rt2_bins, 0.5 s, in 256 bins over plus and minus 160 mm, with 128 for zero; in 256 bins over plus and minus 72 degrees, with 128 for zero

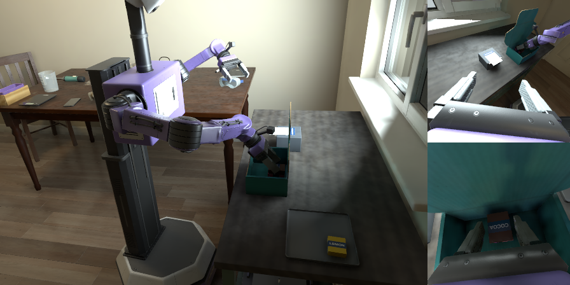R 570 -17 67, 65 7 -76, 11 -99 0, 64. L 322 411 284, 65 -52 -55, -64 -77 -2, 94. Base. Camera 705 -1115 746, -29 84 -46, 95 30 -6

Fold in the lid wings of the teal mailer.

0 125 110 188 126 129 154 162 128 128 128 128 128 128 0 128 128 128
